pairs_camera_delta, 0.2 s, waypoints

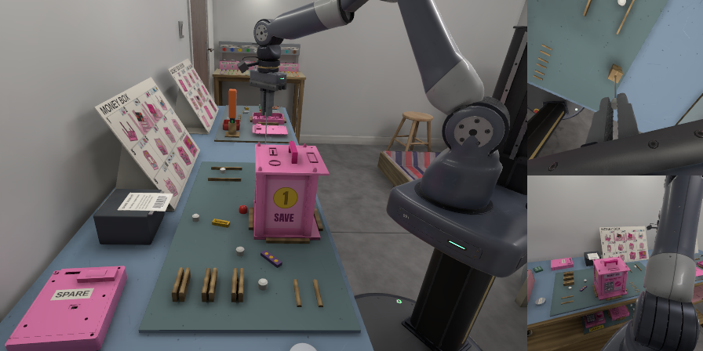R 9 -199 982, -3 90 43, -72 -32 62, 9. Base. Camera 443, 4 -90 -44

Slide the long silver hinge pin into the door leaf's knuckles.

position x=+1 y=-36 z=-18 grip=-4 | base forward=+0 left=+0 turn_left=+0.0
